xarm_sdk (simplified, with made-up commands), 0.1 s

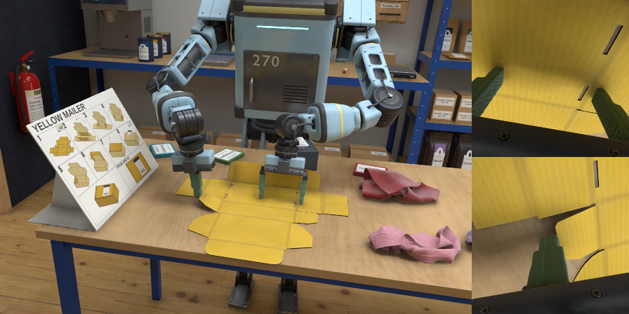R 549 -177 35, 0 13 -99, 2 99 13, 0. L 489 57 17, 26 -1 -96, 4 100 0, 106. Base. Camera 1558 99 571, -91 -15 -38, -18 98 3
right.set_servo_cartesian([549.3, -176.9, 35.1, 172.5, -0.1, 178.8])
right.set_gripper_position(0)
left.set_servo_cartesian([488.8, 57.3, 16.9, 180.0, 15.3, 177.7])
left.set_gripper_position(816)
base.move(0.0, 0.0, 0.0)

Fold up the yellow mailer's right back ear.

right.set_servo_cartesian([549.5, -161.1, 47.8, 164.1, 0.2, 179.3])
left.set_servo_cartesian([486.0, 57.8, 6.9, 179.6, 14.6, 177.2])
left.set_gripper_position(818)
base.move(0.0, -0.1, 0.0)
